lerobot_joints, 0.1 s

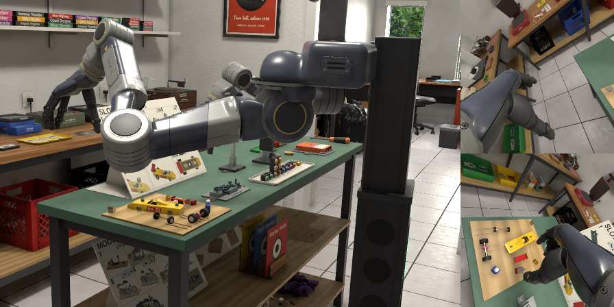R joints 58 74 -72 124 70 -80 25, 413 -134 180, 1 0 -100, 82 58 1, 44, tips 15 6 125, 15 87 127, 6 44 73, -10 40 65, -22 39 59. L joints 32 83 -53 86 51 -98 37, 585 176 275, 0 0 -100, -100 0 0, 96, tips 15 12 123, 21 -106 124, 4 -106 125, -13 -107 122, -28 -104 102. Torso joints 592. Base. Camera -180 1237 499, 33 -92 -21, -94 -34 4
{"right_j1.pos": 58.5, "right_j2.pos": 74.3, "right_j3.pos": -71.7, "right_j4.pos": 124.3, "right_j5.pos": 69.7, "right_j6.pos": -79.7, "right_j7.pos": 25.2, "right_grip.pos": 46, "right_thumb_x.pos": 15.3, "right_thumb_y.pos": 6.3, "right_thumb_z.pos": 125.5, "right_index_x.pos": 15.4, "right_index_y.pos": 87.1, "right_index_z.pos": 126.6, "right_middle_x.pos": 5.9, "right_middle_y.pos": 43.7, "right_middle_z.pos": 73.0, "right_ring_x.pos": -10.1, "right_ring_y.pos": 40.2, "right_ring_z.pos": 65.2, "right_little_x.pos": -21.5, "right_little_y.pos": 38.9, "right_little_z.pos": 58.8, "left_j1.pos": 32.2, "left_j2.pos": 82.8, "left_j3.pos": -52.7, "left_j4.pos": 86.3, "left_j5.pos": 51.4, "left_j6.pos": -98.4, "left_j7.pos": 37.0, "left_grip.pos": 100, "left_thumb_x.pos": 15.1, "left_thumb_y.pos": 12.0, "left_thumb_z.pos": 123.1, "left_index_x.pos": 21.1, "left_index_y.pos": -105.7, "left_index_z.pos": 124.2, "left_middle_x.pos": 4.0, "left_middle_y.pos": -106.2, "left_middle_z.pos": 125.3, "left_ring_x.pos": -12.5, "left_ring_y.pos": -106.9, "left_ring_z.pos": 121.5, "left_little_x.pos": -28.1, "left_little_y.pos": -104.4, "left_little_z.pos": 102.2, "t1.pos": 592.4, "forward.pos": 0.0, "left.pos": 0.0, "turn_left.pos": 0.0}

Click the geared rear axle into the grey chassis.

{"right_j1.pos": 58.9, "right_j2.pos": 68.5, "right_j3.pos": -77.4, "right_j4.pos": 123.7, "right_j5.pos": 70.6, "right_j6.pos": -74.1, "right_j7.pos": 11.0, "right_grip.pos": 56, "right_thumb_x.pos": 15.2, "right_thumb_y.pos": -1.2, "right_thumb_z.pos": 123.9, "right_index_x.pos": 15.5, "right_index_y.pos": 94.5, "right_index_z.pos": 125.0, "right_middle_x.pos": 5.9, "right_middle_y.pos": 43.7, "right_middle_z.pos": 74.7, "right_ring_x.pos": -10.2, "right_ring_y.pos": 40.4, "right_ring_z.pos": 65.0, "right_little_x.pos": -21.3, "right_little_y.pos": 38.8, "right_little_z.pos": 58.6, "left_j1.pos": 32.2, "left_j2.pos": 82.8, "left_j3.pos": -52.6, "left_j4.pos": 86.2, "left_j5.pos": 51.5, "left_j6.pos": -98.4, "left_j7.pos": 37.0, "left_grip.pos": 100, "left_thumb_x.pos": 15.1, "left_thumb_y.pos": 12.0, "left_thumb_z.pos": 123.1, "left_index_x.pos": 21.1, "left_index_y.pos": -105.7, "left_index_z.pos": 124.2, "left_middle_x.pos": 4.0, "left_middle_y.pos": -106.2, "left_middle_z.pos": 125.3, "left_ring_x.pos": -12.5, "left_ring_y.pos": -106.9, "left_ring_z.pos": 121.5, "left_little_x.pos": -28.1, "left_little_y.pos": -104.4, "left_little_z.pos": 102.2, "t1.pos": 592.3, "forward.pos": 0.0, "left.pos": 0.0, "turn_left.pos": 0.0}
